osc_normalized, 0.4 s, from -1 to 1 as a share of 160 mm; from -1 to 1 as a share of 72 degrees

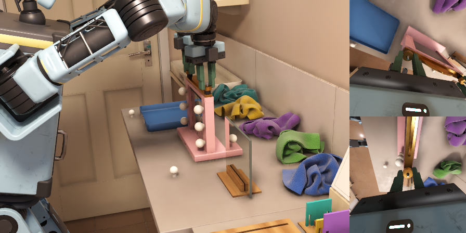R 525 -95 239, 1 -1 -100, 95 30 1, 25. L 525 119 237, 0 0 -100, 24 -97 1, 25. Base. Camera 186 -1296 586, 18 92 -33, 97 -21 -6

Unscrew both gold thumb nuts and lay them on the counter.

[0.002, 0.001, 0.001, -0.011, 0.007, 0.667, 1.00, 0.001, -0.004, 0.007, -0.004, 0.006, 0.667, 0.99, 0.000, 0.000, 0.000]
